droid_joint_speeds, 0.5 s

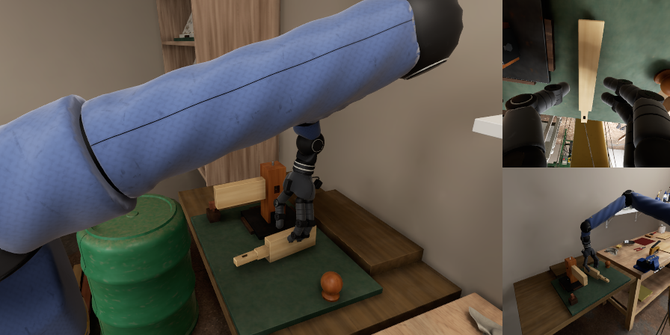R joints 112 27 -125 100 -64 29 -96, 719 -129 82, -26 6 -96, -24 -97 0, 58, tips 0 -41 176, 15 39 178, -15 39 178. Torso joints 719. Base. Camera 104 -658 606, 62 69 -38, 74 -68 -2

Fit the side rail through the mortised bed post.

[-0.03, 0.00, -0.01, -0.01, 0.02, -0.03, 0.00, 0.67, 0.000, 0.012, -0.002, 0.000, -0.010, -0.002, 0.000, -0.010, -0.002, 0.000, 0.000, 0.000, 0.000]
